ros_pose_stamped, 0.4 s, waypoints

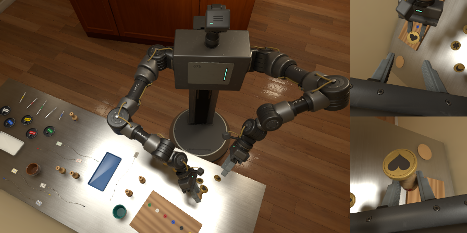R 692 -35 163, 60 49 -63, 78 -19 60, 30. L 597 66 292, 61 -49 -62, -66 11 -74, 54. Base. Camera 873 -79 1275, -46 -7 -88, -7 100 -4
right_pose: {position: {x: 0.6920, y: -0.0347, z: 0.1634}, orientation: {x: 0.641, y: 0.636, z: 0.427, w: 0.042}}
right_gripper: {position: 0.0303}
left_pose: {position: {x: 0.5973, y: 0.0661, z: 0.2924}, orientation: {x: -0.521, y: 0.734, z: -0.417, w: 0.122}}
left_gripper: {position: 0.0538}
base: {forward: 0.0000, left: 0.0000, turn_left: 0.000}

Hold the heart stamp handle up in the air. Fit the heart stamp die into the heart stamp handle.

right_pose: {position: {x: 0.6851, y: -0.0393, z: 0.1289}, orientation: {x: 0.730, y: 0.527, z: 0.434, w: -0.025}}
right_gripper: {position: 0.0004}
left_pose: {position: {x: 0.5925, y: 0.0739, z: 0.2977}, orientation: {x: -0.521, y: 0.735, z: -0.415, w: 0.122}}
base: {forward: 0.0000, left: 0.0000, turn_left: 0.001}
